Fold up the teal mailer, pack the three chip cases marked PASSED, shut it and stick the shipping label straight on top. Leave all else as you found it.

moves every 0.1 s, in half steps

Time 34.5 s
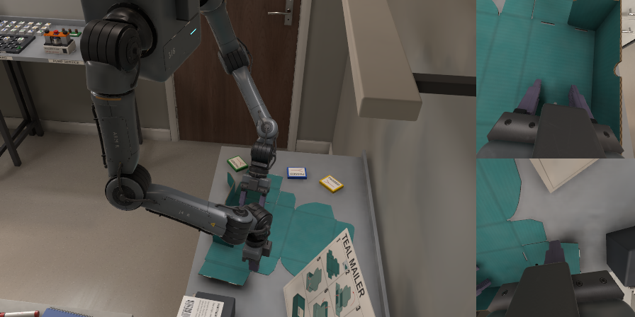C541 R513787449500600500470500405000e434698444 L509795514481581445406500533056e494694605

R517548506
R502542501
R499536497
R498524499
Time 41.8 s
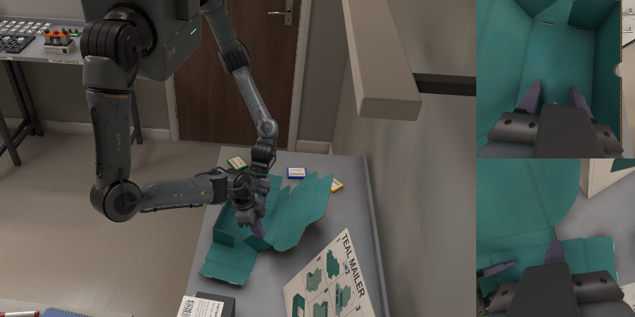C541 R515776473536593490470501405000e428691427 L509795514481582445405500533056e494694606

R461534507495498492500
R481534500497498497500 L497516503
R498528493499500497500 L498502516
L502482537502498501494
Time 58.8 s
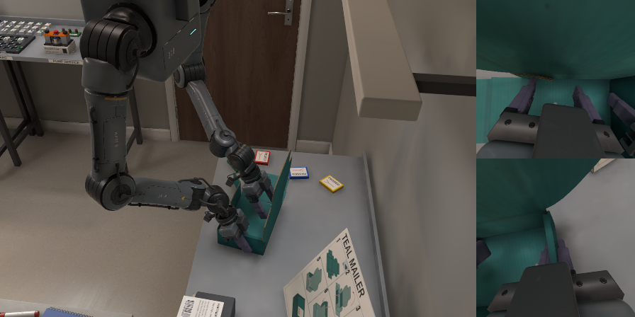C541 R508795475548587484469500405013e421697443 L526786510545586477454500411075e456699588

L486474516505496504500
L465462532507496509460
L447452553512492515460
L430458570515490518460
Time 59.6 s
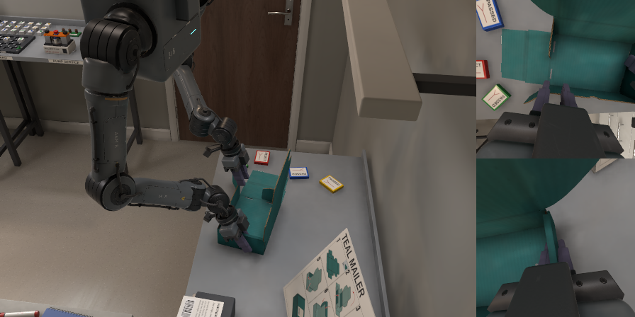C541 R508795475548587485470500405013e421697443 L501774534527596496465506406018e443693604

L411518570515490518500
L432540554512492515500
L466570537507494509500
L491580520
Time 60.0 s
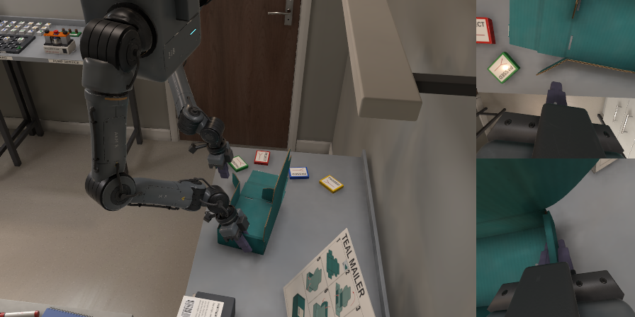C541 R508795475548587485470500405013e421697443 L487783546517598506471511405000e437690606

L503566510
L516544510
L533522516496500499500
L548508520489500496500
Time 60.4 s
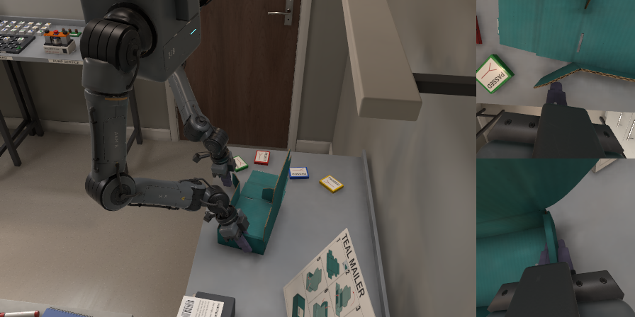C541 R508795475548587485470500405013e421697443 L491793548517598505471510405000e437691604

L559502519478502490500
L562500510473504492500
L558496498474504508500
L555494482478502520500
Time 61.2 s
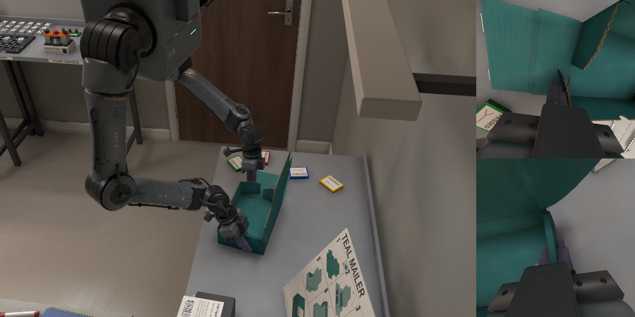C541 R508795475547587485469500405013e421697443 L511791541499599483470483406000e445696594

L498488442522502510500
L483492452523500502500
L471496458518500492500
L454500469512500490500
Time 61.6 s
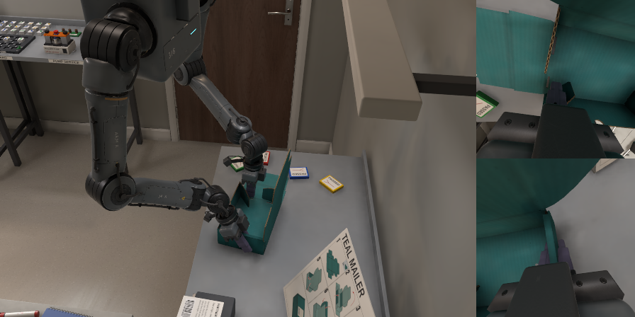C541 R508795475548587485470500405013e421697443 L509789529498600498470498405000e457699594

L444502480
L453500487
L476500496
L498492499498500499500
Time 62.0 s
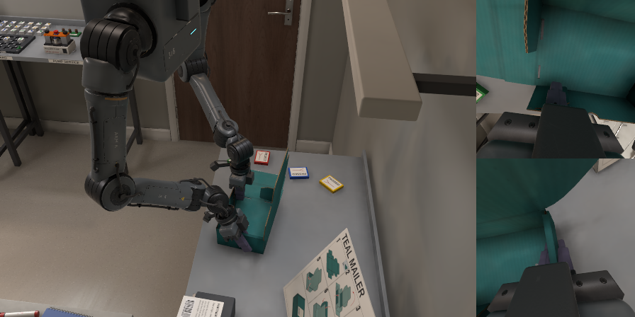C541 R508795476548587486472500404013e421697443 L500789526501600501470501405000e458698597

L516476502496500494500
L538454514495502485500
L553434530495500479500
L561436550494500476500e528478582
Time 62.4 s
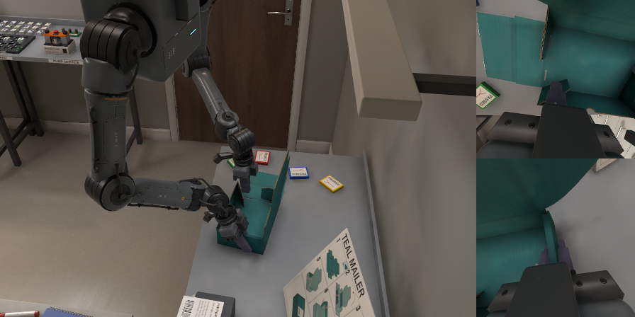C541 R508795475548587485470500405013e421697443 L508780529511599497470500405000e460697606

L563456572492500474500e517470589
L567478590490500475500e487464583
L569492597483500481500e459462566
L565498591480500491500e451468542
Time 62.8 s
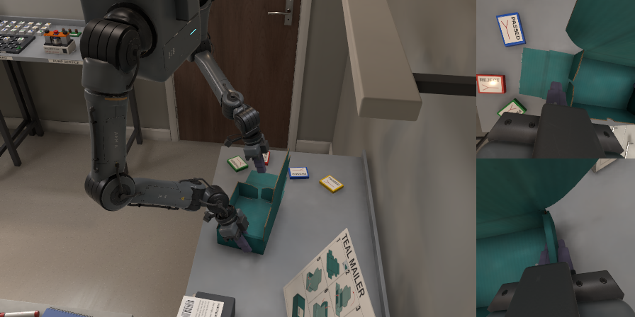C541 R508795475548587485470500405013e421697443 L522774547527596488470497405000e458689623

R501506498504500495500e501498492 L551504578476500502500e470480525
R501504498506500494500 L542508566473502509500e508484531
R501504498509500493500 L538514565470502513500e535486532
R501506498511500493500 L540532565463502519500e552494521
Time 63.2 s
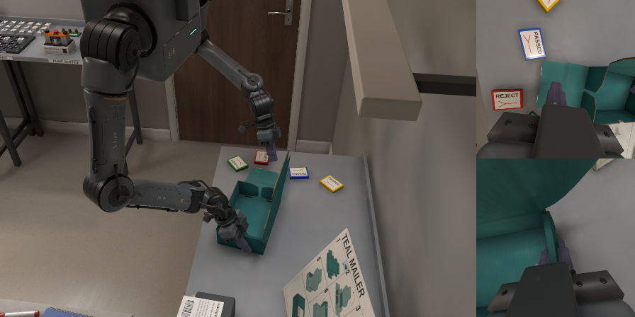C541 R508795475549587489470505405013e420696441 L533775563523592469470477407000e458685630

R501506498513500492500 L533548556460502522500
R501504498513500492500 L521548537466502518500
R501504498511500493500 L505540515477502511500
R501504498506502494500 L499524502490502505500
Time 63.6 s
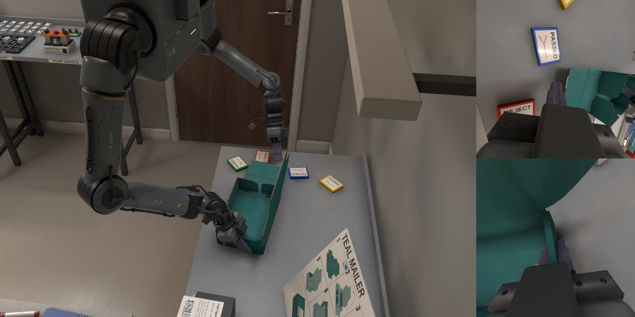C541 R508795475552586498470515406013e418695438 L537785572511584447474451417000e470687629

L500506500497500501500
L500500500
hold
hold
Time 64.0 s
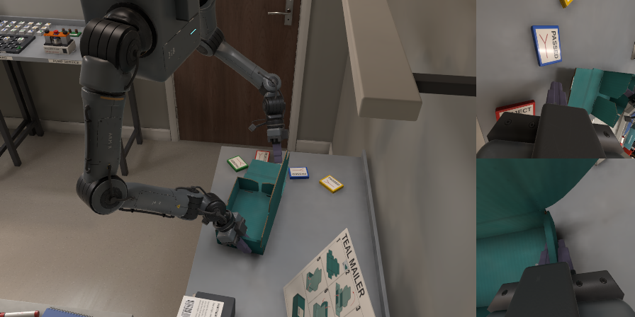C541 R508795475552585498470516406013e417695438 L537786572511584446474450417000e471687629

L494520481490500503500
L488538464483500507518
L487524459488500504500
R500504500499500497500 L489496466496500501538
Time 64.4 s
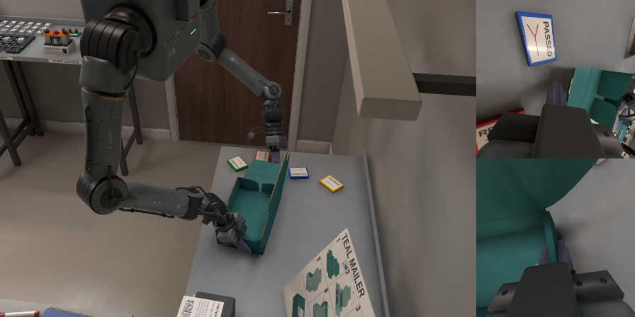C541 R508795475552585498470516406013e417695438 L535791564508579439476442422000e473690624

R500506500494500498500 L487466470
R501506504489500500500 L486442463500502500540
R503506510489498500500 L482442455500502500537
R503506510489498500500 L484452456502500501540
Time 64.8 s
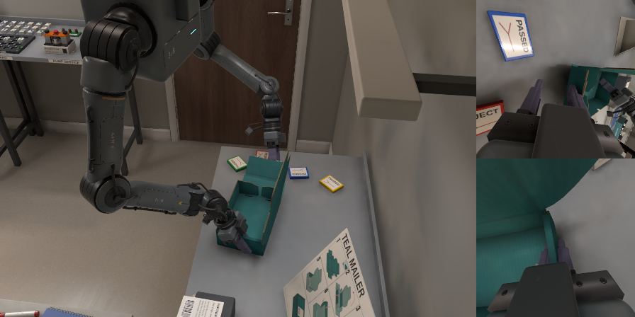C541 R508795474550586491470507405013e419695440 L533780557508579439475443422057e467689625

R501506509487500500500 L485464452
R501506509489500500500 L484476450500500500521
R501506504492500499500 L484490450497500501500
L485502452495500502500
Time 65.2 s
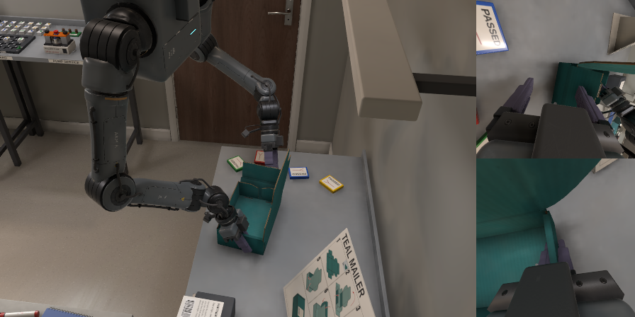C541 R508795475548587485470500405013e421697442 L529776546508579439476442422086e464690623

L486510450
L483516447496500501491
L479518439
L478518437
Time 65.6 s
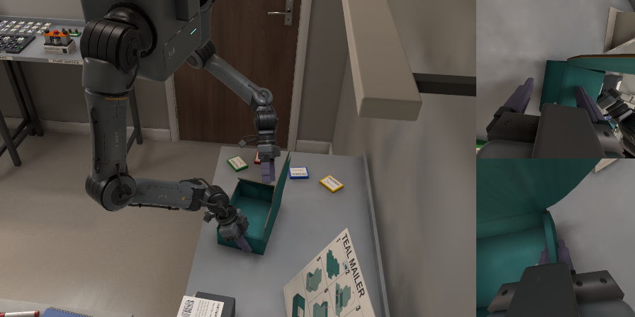C541 R508795475548587485470500405013e421697443 L526779534508577437476440424085e463693616

L481520446507500498500
L488526464517500495500
L492524476525500490492
L492518480531498484500
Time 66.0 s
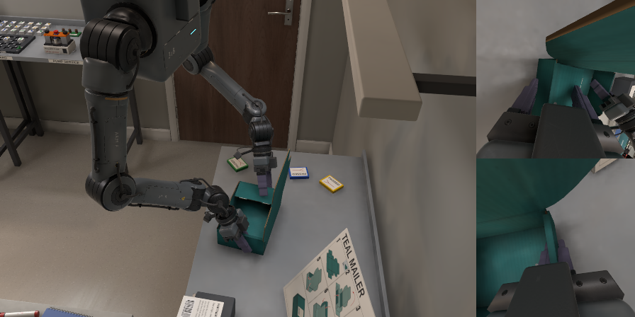C541 R508795475548587485470500405013e421697443 L523783526512584448473452417068e461696609

L495514490535496481492
L498512499537494479500
L501514504536496477492
L500518506532496475500
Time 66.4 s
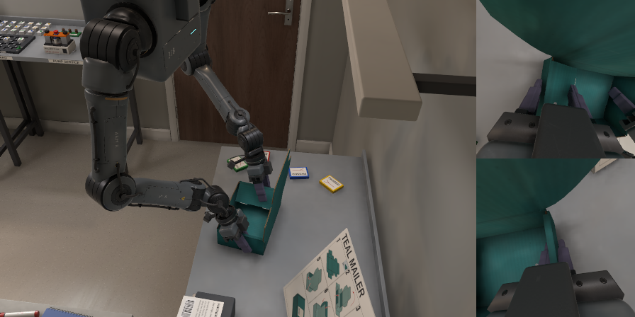C541 R508795475548587485470500405013e421697443 L523786525528592471470480407053e459696607

L500522506530498475492
L502526511528498476500
L502526511520500480492
L504524518516500480500
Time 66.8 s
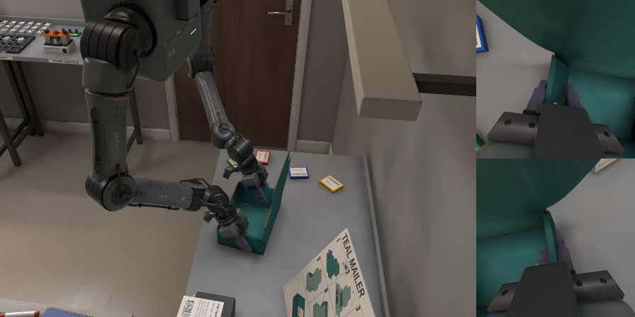C541 R508795475548587485470500405013e421697443 L524790527544589488470502405038e464698603

L504522518508500484492
L506516524505500487500
L503512520503500492492
hold
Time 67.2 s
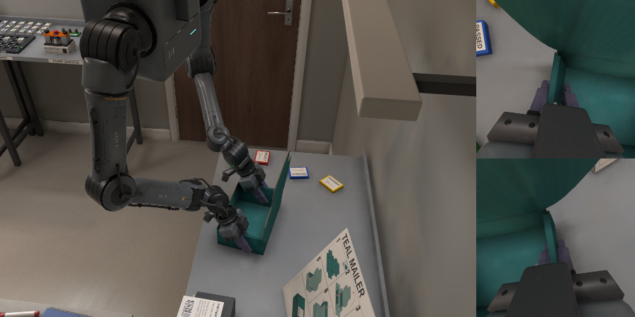C541 R508795475548587485470500405013e421697443 L524792528550586487469504405029e464698602

hold
L502512518507498498492
hold
L503512516
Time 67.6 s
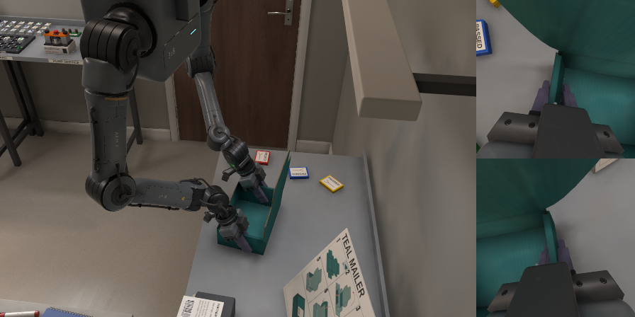C541 R508795475548587485470500405013e421697443 L524792529550586487469503405026e464698603

L503512516510498497492
L503512516510498497492
hold
hold
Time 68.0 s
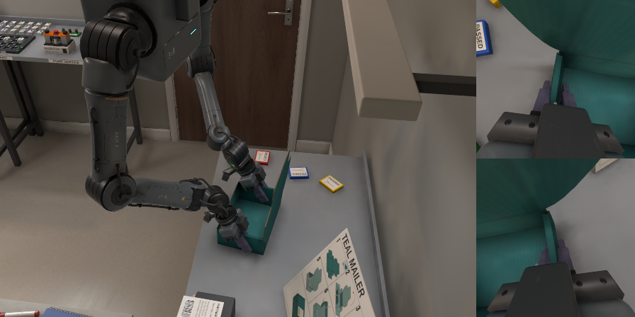C541 R508795475548587485470500405013e421697443 L524792529550586487469503405023e464698603

L502512513509498499492
hold
hold
L500510511509498499492
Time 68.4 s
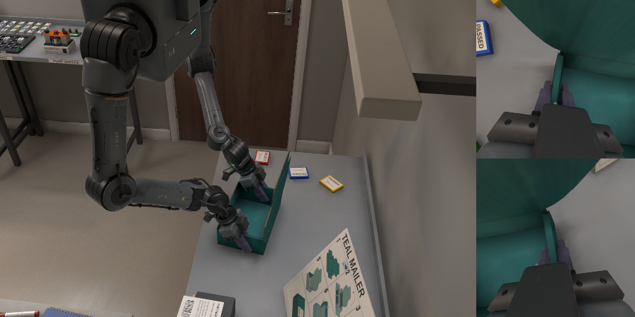C541 R508795475548587485470500405013e421697443 L524792530550586487469503405019e464698604

L500506511
L501500509507498498492
L500496506
L501496504507500498494
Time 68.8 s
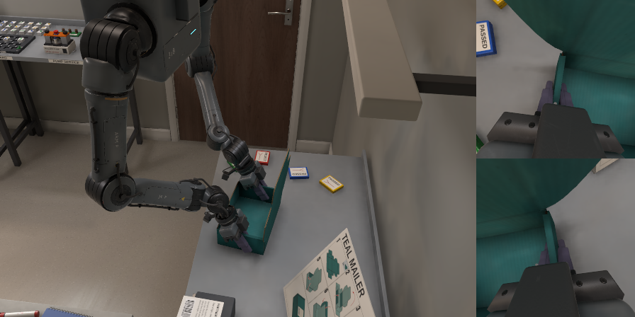C541 R508795475548587486471500404013e421697443 L524791530550586488470505405014e464698604

hold
L501500503504500499494
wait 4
L500502506
hold
hold
hold
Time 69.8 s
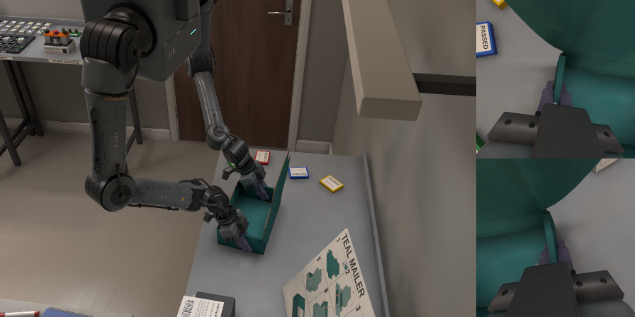C541 R508795475548587486471500404013e421697442 L524791530550586488470505405013e464698604

R496502501492502499500 L501516504
R492502499485502501500 L501530504
R494506500 L499532504
R496512501489500500500 L499536504
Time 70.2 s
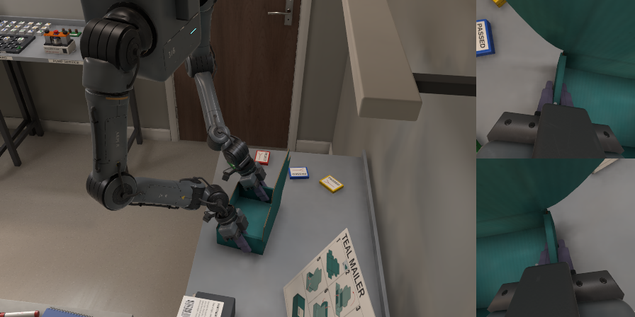C541 R508795475547586483470497405013e421697443 L525793530550585488470504405015e464698603

R496518501 L498536506
R496520501 L498532506
R496522501
R496522501492502499510 L498526506507498498510
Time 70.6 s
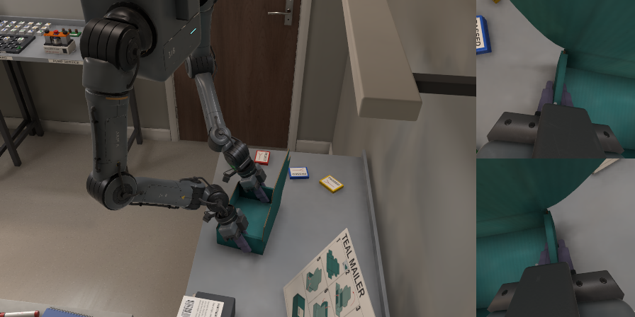C541 R508795475547586483471497404014e422697444 L525795530550586487469503405014e464698603

R496522501492502499504 L498526506508498496504
hold
hold
hold
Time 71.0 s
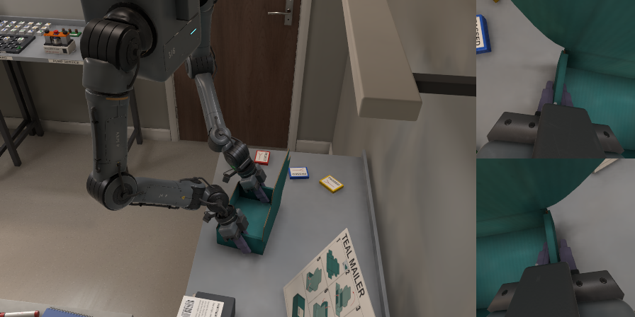C541 R508795475547587482471496405023e422697444 L525795530550586487470503405014e464698602

hold
R497518501492502497500
L499520504
Le510504484
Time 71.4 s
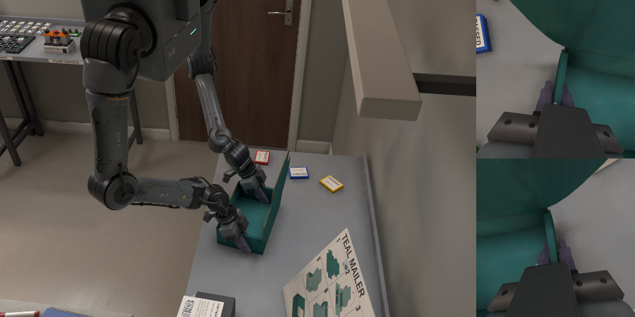C541 R507795475546587481471495404018e422697444 L524795531549587489470505405018e464698602

hold
hold
R497510501495502496514 L499512504502500494514
R497502501 L499504504
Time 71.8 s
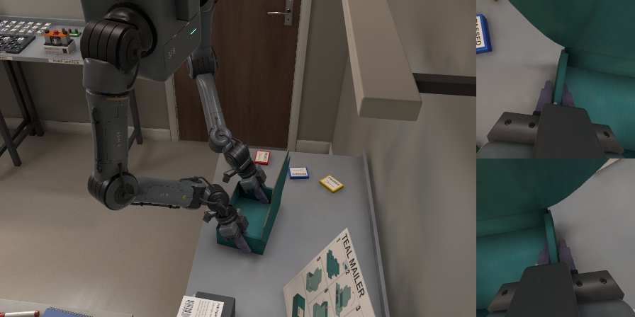C541 R507795475546587481471495404018e422697444 L524795531549587489469506405018e465698602

R497496501 L499498502502498494500
R497492503 L499492502
R497494501
hold
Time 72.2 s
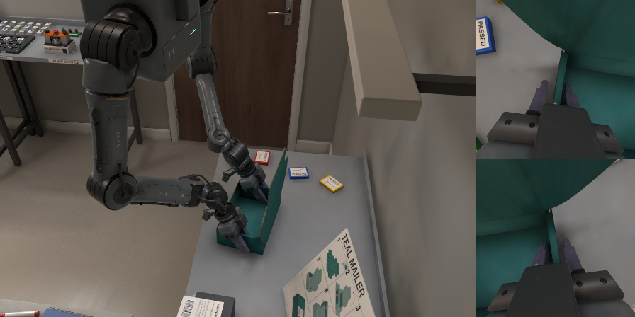C541 R507794475547586480470494405032e422697444 L524794531550586491470507405032e465698602

hold
L501500498
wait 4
L501500498
hold
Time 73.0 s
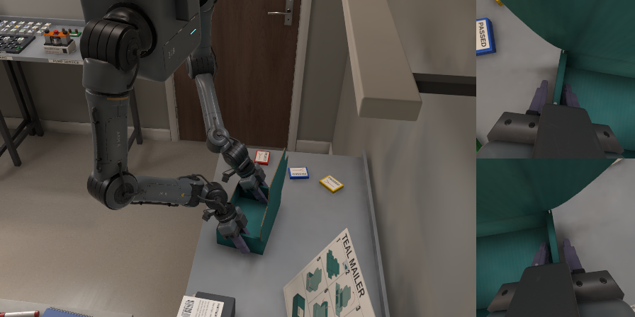C541 R507794475547586479470493405032e422697444 L524794531551586491470507405032e465698602

L501502498
hold
hold
R492484504 L490480503
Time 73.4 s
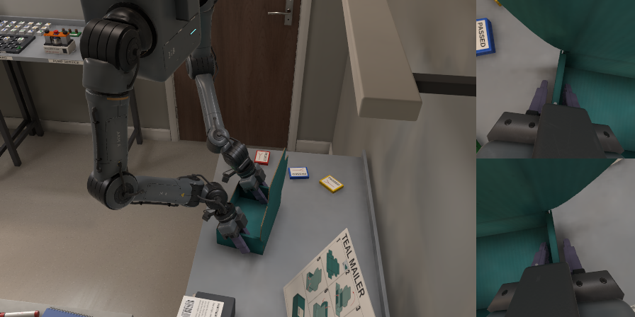C541 R507794475547586479470493405032e422697444 L524794531551586491470507405032e465698602

R483460505 L481456506
R471434509e478488467 L469430510
R462414510e477482458 L464410512500502500540
R460410505499490502500 L469416521504512501540
